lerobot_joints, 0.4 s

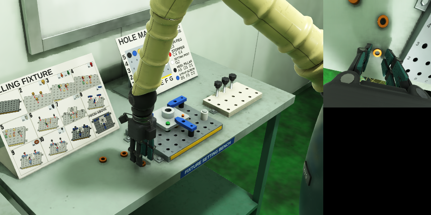R joints 131 -4 -15 118 44 -19 -9, 627 -320 38, 0 0 -100, -64 -77 0, 37. Torso joints 700. Camera 488 776 913, 6 -85 -53, -100 -9 3
{"j1.pos": 131.2, "j2.pos": -3.8, "j3.pos": -14.5, "j4.pos": 117.9, "j5.pos": 43.9, "j6.pos": -19.5, "j7.pos": -9.2, "grip.pos": 33, "t1.pos": 699.7}

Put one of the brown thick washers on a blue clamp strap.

{"j1.pos": 131.1, "j2.pos": -3.6, "j3.pos": -14.6, "j4.pos": 117.9, "j5.pos": 43.8, "j6.pos": -19.4, "j7.pos": -9.3, "grip.pos": 33, "t1.pos": 699.8}
